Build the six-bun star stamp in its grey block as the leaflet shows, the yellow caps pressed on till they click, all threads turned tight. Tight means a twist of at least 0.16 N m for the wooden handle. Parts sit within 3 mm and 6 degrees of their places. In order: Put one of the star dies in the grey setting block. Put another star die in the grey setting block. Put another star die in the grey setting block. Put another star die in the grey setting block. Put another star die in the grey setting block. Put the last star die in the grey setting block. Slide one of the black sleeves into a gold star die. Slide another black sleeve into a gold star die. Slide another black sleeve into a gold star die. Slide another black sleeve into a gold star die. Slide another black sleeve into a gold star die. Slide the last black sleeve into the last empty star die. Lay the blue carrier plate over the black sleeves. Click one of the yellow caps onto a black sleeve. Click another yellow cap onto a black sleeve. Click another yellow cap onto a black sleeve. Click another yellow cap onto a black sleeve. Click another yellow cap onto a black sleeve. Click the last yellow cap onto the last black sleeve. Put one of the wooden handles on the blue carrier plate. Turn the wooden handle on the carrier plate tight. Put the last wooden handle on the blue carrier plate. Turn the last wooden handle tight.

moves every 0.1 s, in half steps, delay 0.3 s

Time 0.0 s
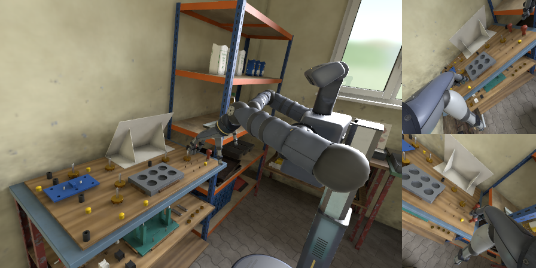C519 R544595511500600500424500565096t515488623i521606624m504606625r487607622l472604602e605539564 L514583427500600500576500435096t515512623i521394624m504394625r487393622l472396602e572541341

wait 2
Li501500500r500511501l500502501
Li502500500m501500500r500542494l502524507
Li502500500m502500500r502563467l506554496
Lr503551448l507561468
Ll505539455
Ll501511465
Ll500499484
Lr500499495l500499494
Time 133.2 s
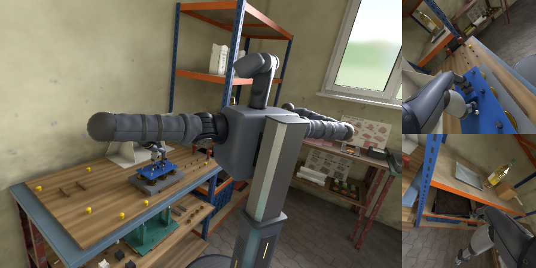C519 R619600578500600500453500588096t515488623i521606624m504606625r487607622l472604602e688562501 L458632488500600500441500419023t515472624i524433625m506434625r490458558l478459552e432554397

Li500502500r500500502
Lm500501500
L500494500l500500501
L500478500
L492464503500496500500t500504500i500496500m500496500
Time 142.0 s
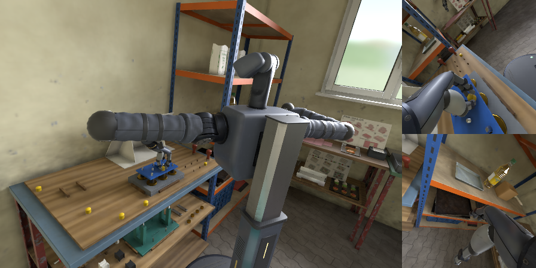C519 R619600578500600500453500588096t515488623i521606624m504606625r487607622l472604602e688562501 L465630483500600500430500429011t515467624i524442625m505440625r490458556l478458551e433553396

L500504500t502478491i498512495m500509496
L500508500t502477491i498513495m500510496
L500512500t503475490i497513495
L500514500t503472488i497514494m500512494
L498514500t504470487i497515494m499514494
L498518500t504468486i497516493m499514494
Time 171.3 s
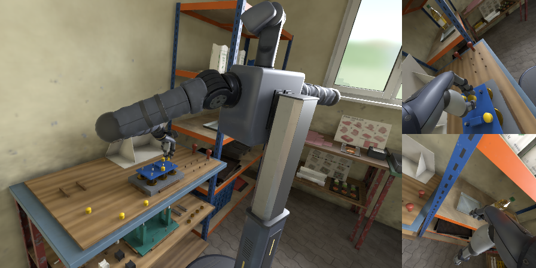C519 R589562586500600500435500576096t515488623i521606624m504606625r487607622l472604602e673524526 L471622495500600500453500412011t515468624i524444625m506441625r490457556l478458551e437554399

hold
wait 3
L500502500
L500504500
L502506500
L502508502
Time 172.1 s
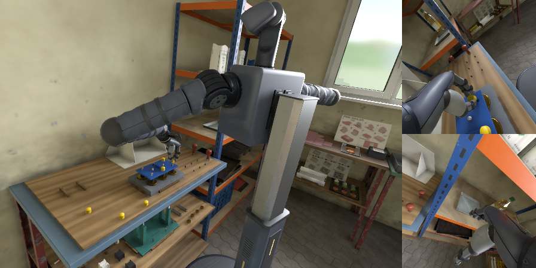C519 R589562586500600500435500576096t515488623i521606624m504606625r487607622l472604602e673524526 L476625497501600500449500414011t515468624i524444625m506441625r490457556l478458551e438560404

L500510500
L500508500
L500508500
L500510500
L498510500
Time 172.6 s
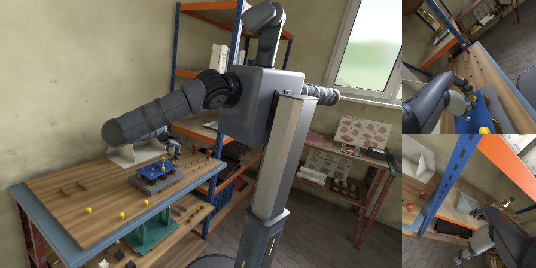C519 R589562586500600500435500576096t515488623i521606624m504606625r487607622l472604602e673524526 L476627498501600500449500414011t515468624i524444625m506441625r490457556l478458551e439561404

L498510500
L500508500
L500504500
hold
hold
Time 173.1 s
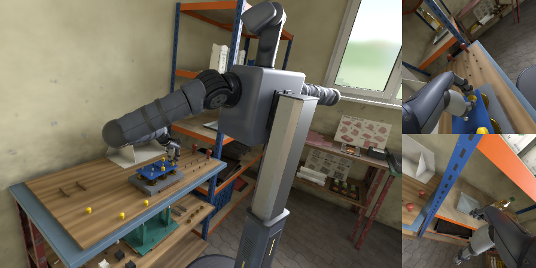C519 R589562586500600500435500576096t515488623i521606624m504606625r487607622l472604602e673524526 L476630498501600500449500414011t515468624i524444625m506441625r490457556l478458551e439561405

L500502500t504473489i496514494m499513494
L500506500t504468486i496516493m499515493
L498510500
L498512500
L498516500i497517493
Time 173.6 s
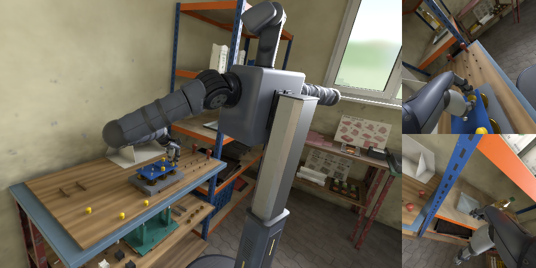C519 R589562586500600500435500576096t515488623i521606624m504606625r487607622l472604602e673524526 L476630498501600500449500414011t515468624i524444625m506441625r490457556l478458551e439562405

L498520500
L498522500
L496520499
L496524499
L498502502500500500500
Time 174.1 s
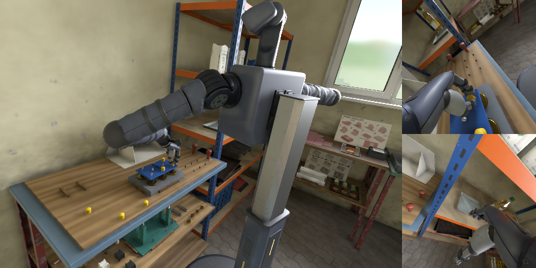C519 R589562586500600500435499576096t515488623i521606624m504606625r487607622l472604602e673524526 L476631498501600501449501414009t516467624i524445625m507441624r490457556l478458551e440562405

L496500501
hold
hold
hold
hold
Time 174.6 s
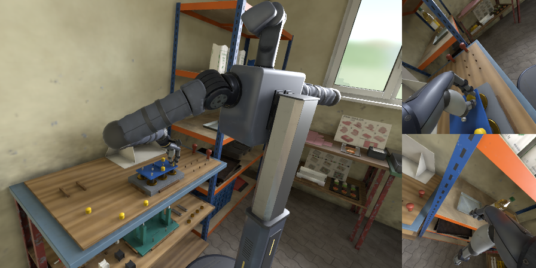C519 R589562586500600500435500576096t515488623i521606624m504606625r487607622l472604602e673524526 L476631498501600501449501414008t516467624i524448625m507442624r490457556l478458551e440562405

L498500500498500502500t502473490i496512495m499513494
L498496500t501487496i498505498m499506498
Lt500501500i501500500m499500500
Lt500502500i501499500m500499500
L498498500t500502500i500498500m501497500
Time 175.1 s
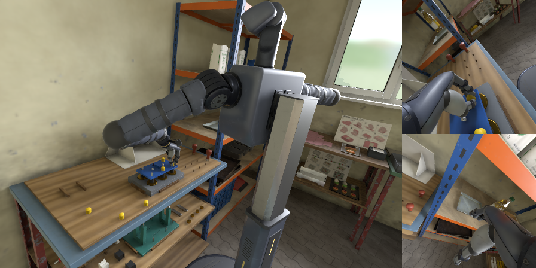C519 R589562586500600500435500576096t515488623i521606624m504606625r487607622l472604602e673524526 L476631498500600501449501414008t516467624i524447625m507442624r490457556l478458551e440562405

Lt500503499i500497499m501496499
Lt500507500i500489500m500491500r500501502l500501501
Lt499505500i500486499m500492500r500501504l501502505
Lt499502501i498488500m500496501r501503505l500501504
Li499496500r500501506l501501503
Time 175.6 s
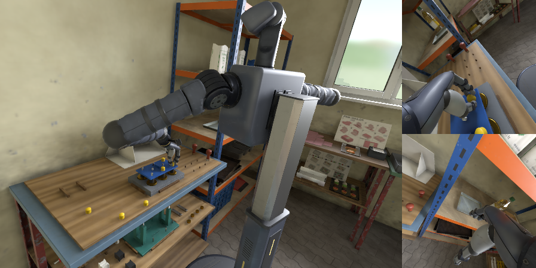C519 R589562586500600500435500576096t515488623i521606624m504606625r487607622l472604602e673524526 L476631498500600500449500414015t516471624i525444625m507438625r490457556l478458551e439562405

L500486498i499500501l500500502
L500466498t500501500i500499501m500498500r500499503
L487456480500492500500t500502499m500497500r500500502l500500502
L467456453500482500500t500502500i500498500r500500502
L449468432500476500500l501500502
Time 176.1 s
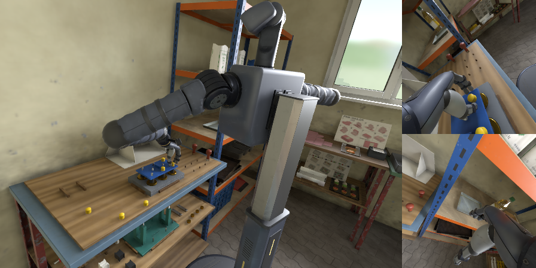C519 R589562586500600500435500576096t515488623i521606624m504606625r487607622l472604602e673524526 L476630498500600500449500414029t515475625i524431625m507432625r490459563l478460556e439562404

L437484420500472500500r500501501
L429496419500468498500
L426500423500466498500l500501501
L424504426498466500500
L422506428498466500500
